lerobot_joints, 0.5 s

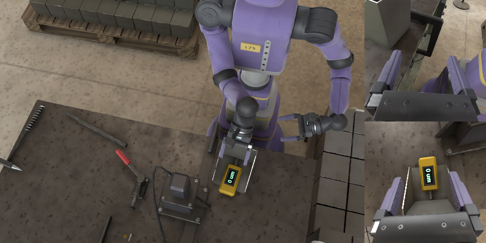R joints 26 -14 -30 103 156 94 29, 422 -1 186, 64 -6 -77, -10 -100 0, 68. L joints -17 28 9 99 106 -77 85, 244 137 103, 24 -94 -25, -97 -26 3, 68. Torso joints 381. Camera 858 49 1310, -41 -19 -89, -27 96 -8
{"right_j1.pos": 26.0, "right_j2.pos": -13.7, "right_j3.pos": -29.6, "right_j4.pos": 102.8, "right_j5.pos": 156.5, "right_j6.pos": 94.3, "right_j7.pos": 28.7, "right_grip.pos": 99, "left_j1.pos": -17.1, "left_j2.pos": 27.5, "left_j3.pos": 8.9, "left_j4.pos": 99.1, "left_j5.pos": 106.0, "left_j6.pos": -77.3, "left_j7.pos": 85.2, "left_grip.pos": 100, "t1.pos": 381.5}

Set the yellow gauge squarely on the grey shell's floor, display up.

{"done": true}
